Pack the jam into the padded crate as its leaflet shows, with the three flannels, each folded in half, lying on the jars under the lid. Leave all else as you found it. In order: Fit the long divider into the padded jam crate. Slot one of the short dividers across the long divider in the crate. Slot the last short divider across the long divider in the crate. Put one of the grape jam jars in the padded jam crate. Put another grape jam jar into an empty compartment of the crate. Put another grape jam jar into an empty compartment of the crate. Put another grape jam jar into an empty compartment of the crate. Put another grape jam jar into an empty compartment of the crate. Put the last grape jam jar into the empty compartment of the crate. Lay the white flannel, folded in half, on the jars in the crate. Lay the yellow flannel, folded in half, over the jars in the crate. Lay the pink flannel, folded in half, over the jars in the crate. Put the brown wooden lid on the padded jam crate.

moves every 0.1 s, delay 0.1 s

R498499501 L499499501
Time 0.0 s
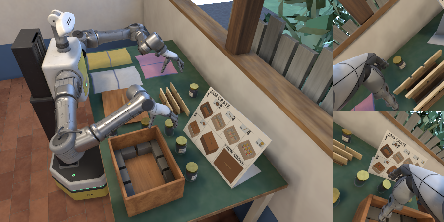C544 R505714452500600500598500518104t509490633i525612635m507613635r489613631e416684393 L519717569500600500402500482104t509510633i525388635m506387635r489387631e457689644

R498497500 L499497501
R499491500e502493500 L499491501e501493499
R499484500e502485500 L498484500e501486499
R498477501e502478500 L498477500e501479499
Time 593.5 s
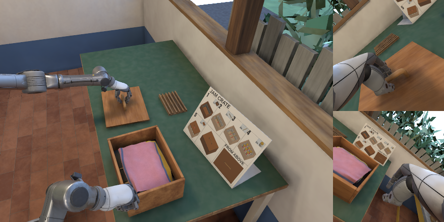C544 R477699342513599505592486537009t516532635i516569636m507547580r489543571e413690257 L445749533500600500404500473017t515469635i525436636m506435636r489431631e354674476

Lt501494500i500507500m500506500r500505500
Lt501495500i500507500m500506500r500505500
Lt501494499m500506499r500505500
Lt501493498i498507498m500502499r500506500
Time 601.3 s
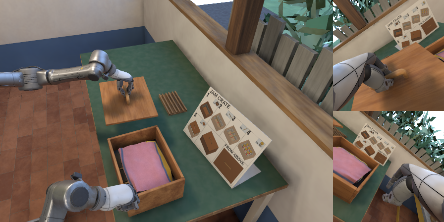C544 R477699342513599505592486537009t516532635i516569636m507547580r489543571e413690257 L459703491501600492408497462000t518456633i525446636m505451632r489448630e349673479

L510497466499498500500t493473487
L510497465t493473488
L510496465500499500500t493473488
L510496466t493473487e516503488
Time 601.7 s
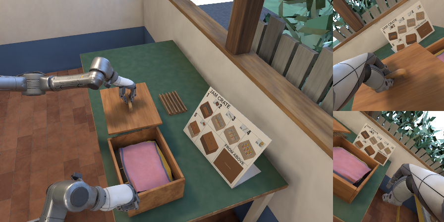C544 R477699342513599505592486537009t516532635i516569636m507547580r489543571e413690257 L463703476501600491408497460000t518456633i525446636m505451632r489448630e354677474

L510497466500499500500t493473487e517502487
L510497466t493473487e517503485
L510497465500499500500t493473487e518503484
L510497466t493473487e518503484
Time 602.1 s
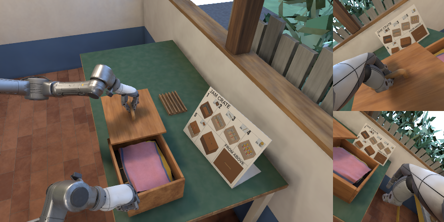C544 R477699342513599505592486537009t516532635i516569636m507547580r489543571e413690257 L468703462501600491409497459000t518456633i525446636m505451632r489448630e360679468

L510497466500499500500t493473487e518502483
L510497466500499500500t493473487e518502482
L510497466500499500500t493473487e518501481
L509497467500498500500t493473487e518501481
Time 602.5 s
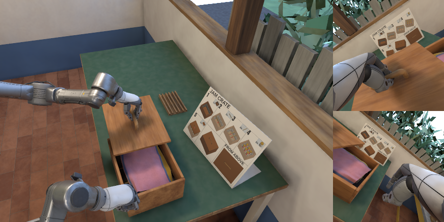C544 R477699342513599505592486537009t516532635i516569636m507547580r489543571e413690257 L473703448501600491410497457000t518456633i525446636m505451632r489448630e367680461

L509497466t493473487e517500481
L510497466500499500500t493473487e518499480
L510497466t493473488r500502499e518498479
L509498467500499500500t493473487e517498479
